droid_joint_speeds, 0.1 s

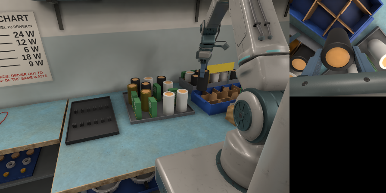R joints 16 37 -7 88 5 56 -71, 589 -200 173, -1 0 -100, -73 69 1, 55. Torso joints 510. Base. Camera -161 333 486, 86 -24 -45, -28 -96 -3

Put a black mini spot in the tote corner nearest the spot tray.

[-0.01, 0.03, 0.01, 0.03, 0.00, -0.06, 0.01, 0.59, -0.001, 0.000, 0.000, 0.00]
